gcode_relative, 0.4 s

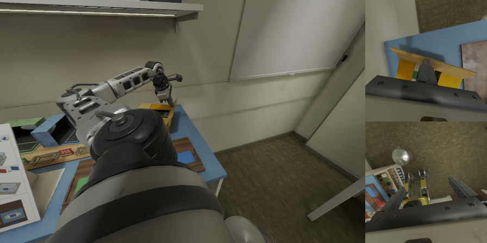R 338 -221 429, 0 0 -100, 0 -100 0, 110. L 205 679 151, 35 17 -92, -33 -90 -30, 0. Base. Head 72 35. Camera 67 83 475, 26 77 -58, 95 -31 0

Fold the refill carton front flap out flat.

T2 G91 G1 X25.9 Y-11.3 Z-39.0 A3.5 B7.5 C1.4 S0.0
